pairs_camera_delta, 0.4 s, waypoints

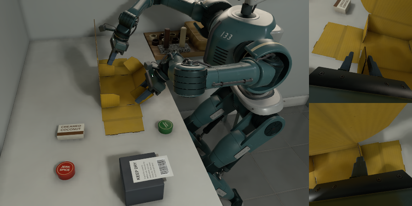R -200 -185 1246, -43 76 48, -23 -61 76, 0. L -68 -27 1107, -72 62 32, -19 -62 76, 42. Base. Camera 718, 3 -78 -62

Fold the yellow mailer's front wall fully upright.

R: position x=-2 y=+5 z=+5 rotation rx=+0.2 ry=+0.4 rz=-0.5 grip=+1 | L: position x=-11 y=+12 z=+7 rotation rx=-0.3 ry=-0.8 rz=+0.8 | base forward=+0 left=+0 turn_left=+0.0
